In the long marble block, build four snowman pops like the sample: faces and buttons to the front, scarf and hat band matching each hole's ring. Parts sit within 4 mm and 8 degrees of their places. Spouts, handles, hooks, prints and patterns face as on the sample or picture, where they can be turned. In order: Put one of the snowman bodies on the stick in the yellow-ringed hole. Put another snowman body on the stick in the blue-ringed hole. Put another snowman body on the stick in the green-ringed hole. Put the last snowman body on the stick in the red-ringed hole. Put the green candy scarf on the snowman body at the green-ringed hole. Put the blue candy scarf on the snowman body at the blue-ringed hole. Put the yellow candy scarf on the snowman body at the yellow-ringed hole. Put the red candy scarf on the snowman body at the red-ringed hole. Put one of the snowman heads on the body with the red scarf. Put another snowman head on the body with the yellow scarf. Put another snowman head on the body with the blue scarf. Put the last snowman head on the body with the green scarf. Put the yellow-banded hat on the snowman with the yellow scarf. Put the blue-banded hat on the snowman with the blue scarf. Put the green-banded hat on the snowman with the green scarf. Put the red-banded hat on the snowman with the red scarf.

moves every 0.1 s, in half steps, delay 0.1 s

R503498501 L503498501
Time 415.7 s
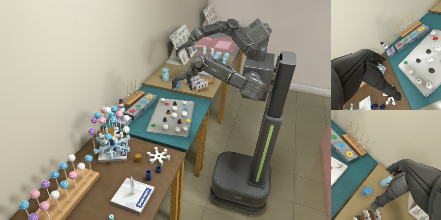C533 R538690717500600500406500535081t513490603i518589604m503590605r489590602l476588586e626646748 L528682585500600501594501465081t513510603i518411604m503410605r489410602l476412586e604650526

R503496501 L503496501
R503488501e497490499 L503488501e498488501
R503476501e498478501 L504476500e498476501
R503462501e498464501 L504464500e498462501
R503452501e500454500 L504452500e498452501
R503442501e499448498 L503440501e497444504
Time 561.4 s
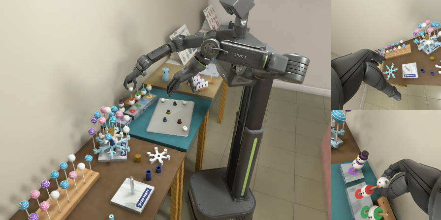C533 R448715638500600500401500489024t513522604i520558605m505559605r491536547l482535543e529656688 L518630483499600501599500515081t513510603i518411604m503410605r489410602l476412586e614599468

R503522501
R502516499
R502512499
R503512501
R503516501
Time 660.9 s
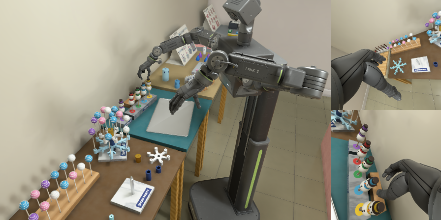C533 R471712680499600500405499468032t513517604i520562605m505562605r492534555l482533550e561638686 L520630453499600501598500517081t513510603i518411604m503410605r489410602l476412586e615599440

R527506545
hold
hold
hold
hold
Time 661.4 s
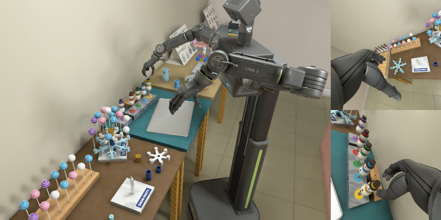C533 R476714688500600500405500468032t513517604i520562605m505562605r492534555l482533550e562636687 L519630453499600501598500517081t513510603i518411604m503410605r489410602l476412586e615599441

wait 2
R499510494
R499520489
R499528489
R499530494
R501530497
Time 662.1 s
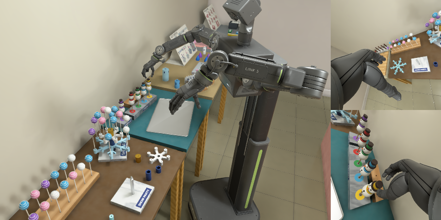C533 R475717687500600500405500468032t513517604i520562605m505562605r492534555l482533550e561640686 L520630453499600501598500517081t513510603i518411604m503410605r489410602l476412586e615599441

R502526499
R503518498
hold
hold
hold
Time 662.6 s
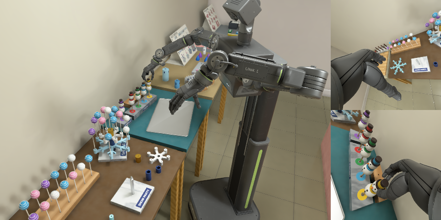C533 R475722686500600500405500468032t513517604i520562605m505562605r492534555l482533550e561643686 L520630453499600501598500517081t513510603i518411604m503410605r489410602l476412586e615599441

Rt500502500i500498500m500497500
Rt500508500i500492500m500492500
Rt500511500i500489500m500489500
Rt500502500i500499500m500499500
Rt500506498i500498499m500497498r500500499l500500499
Rt500507498i500498499m500497498r500500497l501500498
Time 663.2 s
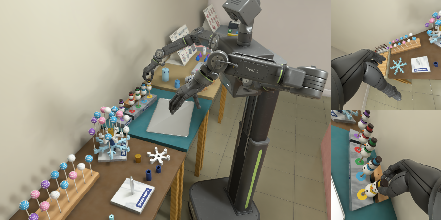C533 R475722686500600500405500468018t513525604i520555605m505555605r492534555l482533550e561643686 L520630453499600501598500517081t513510603i518411604m503410605r489410602l476412586e615599441

R504498503t500506499m500496499
R508498510t500503500i500499500m500497500r500500498l501500498
R514498517t500504499i500499500r500500498l500500498
Rt500505499i499498500m500496499r500500498l500500498
R509496509t500506498r500500498l500500498
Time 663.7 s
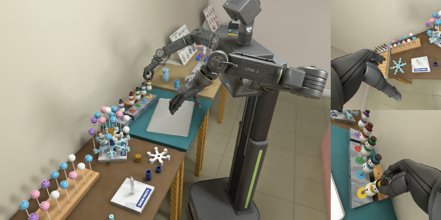C533 R476722688500600500405500468015t513527604i520553605m505554605r492534551l482533546e561642686 L520630453499600501598500517081t513510603i518411604m503410605r489410602l476412586e615599441

R504496503t500507498i499497499m500495498r500500498
Ri500496499r500500498l500501498
R501498497r500501498
R500500496m500495498
R499500494
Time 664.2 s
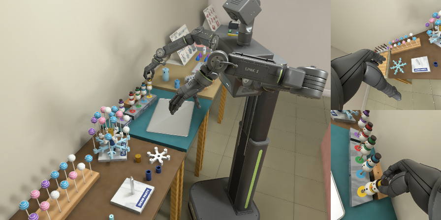C533 R476722689500600500405500468013t513527604i520552605m505553605r492534548l482534544e561642686 L520630453499600501598500517081t513510603i518411604m503410605r489410602l476412586e615599441

R498498492
Ri499498500r499501499l500501499
hold
hold
hold
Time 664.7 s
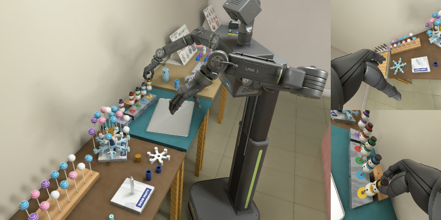C533 R476721688500600500405500468014t513527604i519553605m505553605r491535547l482535543e561642686 L520630453499600501598500517081t513510603i518411604m503410605r489410602l476412586e615599441

R502500499
R503500496
Ri500497498
R503498496
R502498499t500507498i500497499r500501499
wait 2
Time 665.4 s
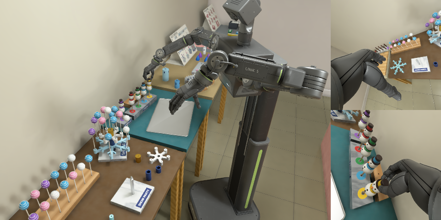C533 R476722687500600500405500468014t513527604i520553605m505553605r491536547l482535543e561642686 L520630453499600501598500517081t513510603i518411604m503410605r489410602l476412586e615599441

Rt500504499i500498499m500497499
Rt500501500i500500499m500499500
Rt500499500i500501500m500501500
Rt500499500i500502500m500502500
Rt500498500i500503501m500503500
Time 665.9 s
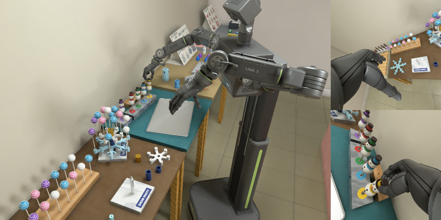C533 R476722687500600500405500468016t513525604i520553605m505554605r491536547l482535543e561642686 L520630453499600501598500517081t513510603i518411604m503410605r489410602l476412586e615599441

Rt500497500i500503500m500503500
Rt500493500i500506500m500506500r500500502l500500502
Rr500500503l500499503
Rt500495500i500504500m500504500r500498506l500499505
hold
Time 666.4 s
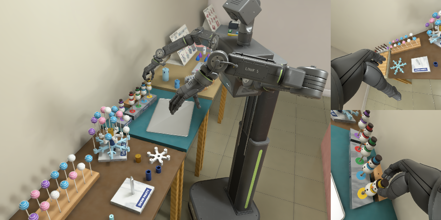C533 R476722687500600500405500468029t513519604i520560605m505561605r491536549l482534545e561642686 L520630453499600501598500517081t513510603i518411604m503410605r489410602l476412586e615599441

Rr500499502
Ri500501500r500500502l501500501
Rl501500501
Rr500500502
Rl500500501
hold
R502494499
R502478499l500499501
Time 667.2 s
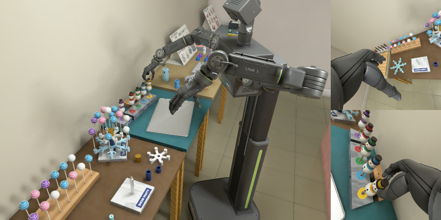C533 R476722687500600500405500468033t513517604i520562605m505562605r491534555l482533550e561642686 L520630453499600501598500517081t513510603i518411604m503410605r489410602l476412586e615599441

R503456498
R511440496
R525432491
R550426479
R577424469e542374502
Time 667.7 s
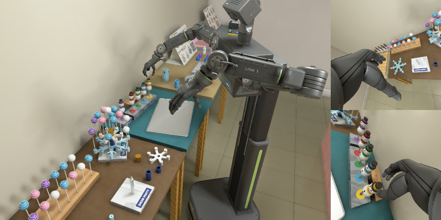C533 R479710686499600500405499468033t513517604i520562605m505562605r491534555l482533550e564629688 L519630453499600501598500517081t513510603i518411604m503410605r489410602l476412586e615599441

R600432461
R610446460
R599468464
R578486471
R546498484
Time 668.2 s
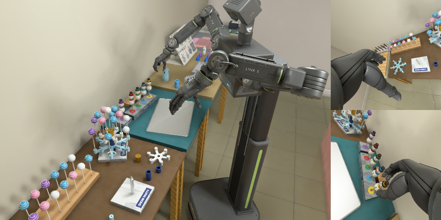C533 R499699678499600501405499468033t513517604i520562605m505562605r491534555l482533550e576607686 L520630453499600501598500517081t513510603i518411604m503410605r489410602l476412586e615599441

R521500493
hold
R502500499499500498500
hold
hold
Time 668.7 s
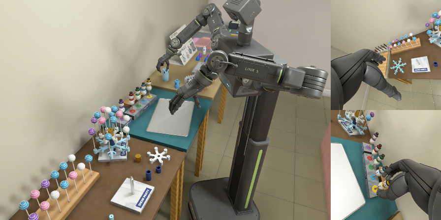C533 R501700677500600500405500468033t513517604i520562605m505562605r491534555l482533550e578606686 L519630453499600501598500517081t513510603i518411604m503410605r489410602l476412586e615599441

hold
hold
R503498501
hold
hold
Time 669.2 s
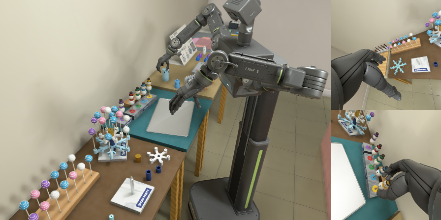C533 R501700677500600500405500468033t513517604i520562605m505562605r491534555l482533550e578606686 L520630453499600501598500517081t513510603i518411604m503410605r489410602l476412586e615599441

hold
hold
hold
hold
hold
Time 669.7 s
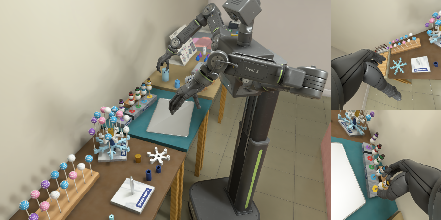C533 R501700677500600500405500468033t513517604i520562605m505562605r491534555l482533550e578606686 L520630453499600501598500517081t513510603i518411604m503410605r489410602l476412586e615599441

done
